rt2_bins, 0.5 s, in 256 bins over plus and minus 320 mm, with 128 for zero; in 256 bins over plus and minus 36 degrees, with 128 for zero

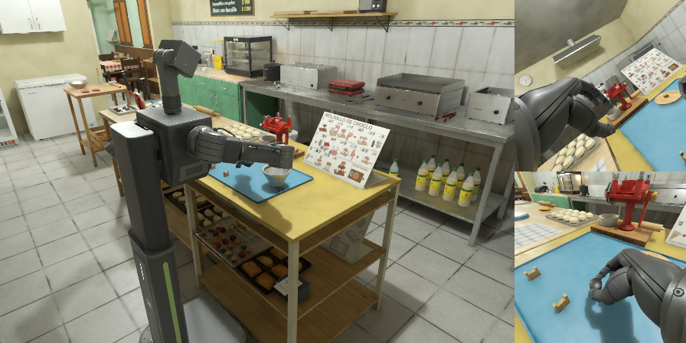R 463 195 67, -19 61 -77, 95 30 1, 10, tips 13 22 104, 13 52 105, 6 37 56, -9 35 50, -18 34 45. L 379 474 254, 56 -35 -75, -73 21 -65, 45, tips 12 -10 105, 20 -68 105, 5 -68 105, -9 -34 56, -18 -32 50. Base. Camera -457 -1103 765, 57 71 -42, 77 -63 -3

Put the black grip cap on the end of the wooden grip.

0 128 128 128 128 128 128 255 128 128 128 128 128 128 128 128 128 128 128 128 128 128 128 128 128 128 128 128 128 113 128 128 128 128 128 128 128 128 128 128 128 128 128 128 128 128 128 128
